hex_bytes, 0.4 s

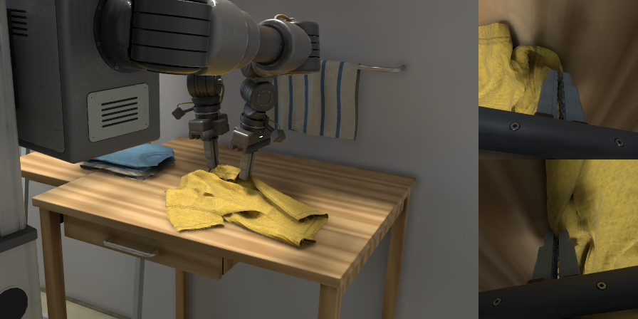R 28 483 1389, -12 99 8, -56 0 -83, 4. L -56 481 1463, 12 99 -8, 56 0 83, 5. Base. Camera 524, 1 31 95, 100 -3 0

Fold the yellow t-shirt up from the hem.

7F17B5788800800800F1C7F283A78C800800800F15800800800
